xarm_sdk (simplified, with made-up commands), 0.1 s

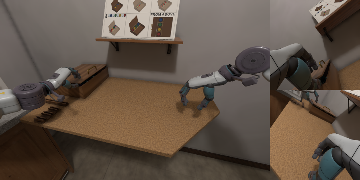R 681 -183 1007, 0 0 -100, 46 89 0, 40, tips 21 28 153, 30 88 155, 6 88 154. L 766 465 1030, 77 3 -64, -64 -3 -77, 30, tips 22 -33 153, 30 -84 155, 6 -84 154. Base. Head 10 32. Camera 249 15 1324, 84 14 -52, 17 -99 0
right.set_servo_cartesian([681.2, -182.8, 1007.1, 179.9, 0.2, 152.6])
right.set_gripper_position(284)
right.move_thumb(21.1, 27.8, 152.9)
right.move_index(30.0, 87.9, 154.5)
right.move_middle(5.7, 88.2, 154.4)
left.set_servo_cartesian([765.6, 465.1, 1030.4, -129.7, 0.1, -87.5])
left.set_gripper_position(217)
left.move_thumb(21.5, -32.9, 153.2)
left.move_index(29.7, -83.5, 154.9)
left.move_middle(5.8, -83.7, 154.2)
base.move(0.0, 0.0, 0.0)
head.move(9.7, 31.5)

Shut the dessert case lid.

right.set_servo_cartesian([681.2, -183.0, 1006.9, 179.9, 0.2, 152.6])
right.move_thumb(21.2, 28.2, 152.9)
left.set_servo_cartesian([764.5, 465.5, 1028.3, -129.7, 0.1, -87.5])
left.set_gripper_position(202)
left.move_thumb(21.7, -35.0, 152.7)
left.move_index(29.7, -83.6, 154.8)
head.move(9.6, 31.5)
